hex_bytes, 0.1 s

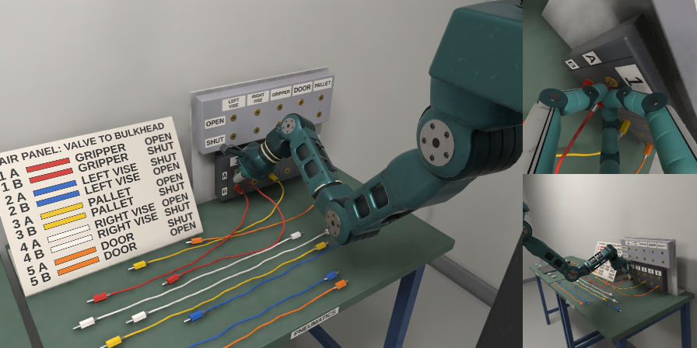R -23 629 1094, -36 64 68, 61 -39 69, 0, tips 0 -12 151, -1 0 146, -11 6 151. Base. Camera 739, 2 50 86, 100 -5 0

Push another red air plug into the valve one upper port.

81480481A800800800E0D80080D7F98008008008077F97F3800800800
